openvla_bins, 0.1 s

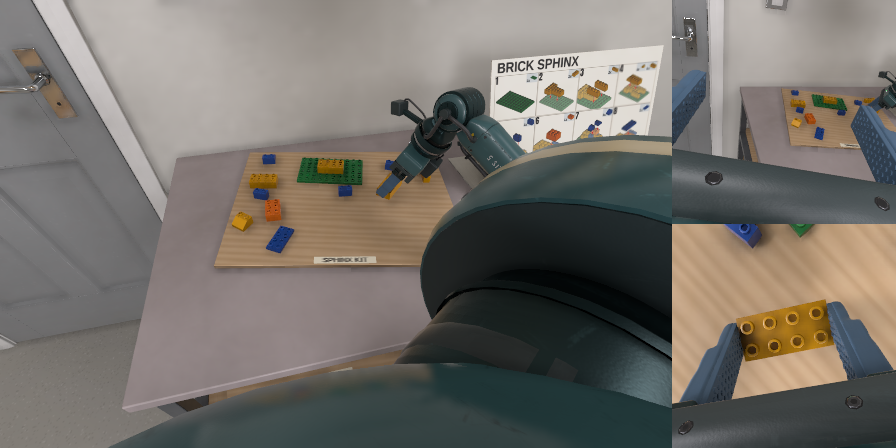R 117 -90 665, -38 44 82, 54 -61 58, 62. L -369 72 12, 10 -67 73, 99 11 -4, 110. Base. Head -44 47. Camera 493, 0 -69 -73

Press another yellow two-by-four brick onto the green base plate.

119 118 135 129 118 118 124 128 128 128 128 128 128 255 128 128 128 128 128
